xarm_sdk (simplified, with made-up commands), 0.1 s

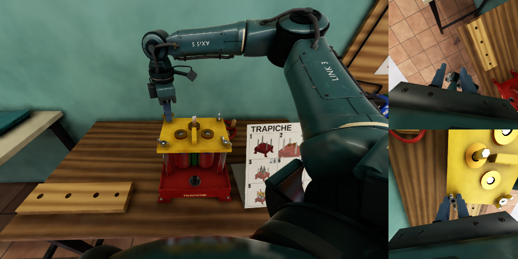R 492 -181 271, 0 0 -100, -97 23 0, 17. L 334 342 355, 25 8 -96, 34 -94 1, 34. Base. Head -32 40. Camera 102 -45 544, 66 -40 -64, -53 -85 0
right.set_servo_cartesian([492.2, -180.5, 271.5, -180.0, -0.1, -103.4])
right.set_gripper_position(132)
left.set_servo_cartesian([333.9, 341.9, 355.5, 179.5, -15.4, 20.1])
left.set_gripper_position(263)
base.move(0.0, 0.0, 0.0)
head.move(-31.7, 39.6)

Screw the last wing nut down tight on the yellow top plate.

right.set_servo_cartesian([492.2, -180.6, 269.2, -180.0, -0.1, -76.3])
right.set_gripper_position(1)
left.set_servo_cartesian([333.8, 341.9, 355.3, 179.5, -15.4, 20.1])
